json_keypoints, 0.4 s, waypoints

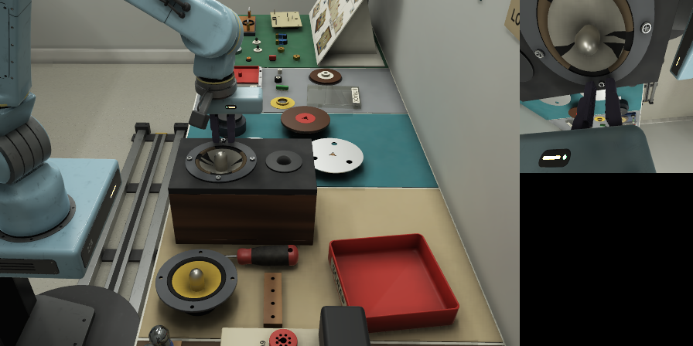R 466 -28 145, 0 0 -100, -100 -2 0, 15. Base. Camera 570 -805 641, -3 80 -60, 100 4 -1
{"arm": {"points": [465.4, -28.8, 264.8, 483.4, -27.9, 144.9, 448.1, -28.7, 144.8]}, "base": [0.0, 0.0, 0.000]}

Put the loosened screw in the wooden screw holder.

{"arm": {"points": [467.0, -23.7, 264.8, 480.2, -36.1, 144.9, 455.1, -11.2, 144.8]}, "base": [-0.1, 0.5, 0.000]}
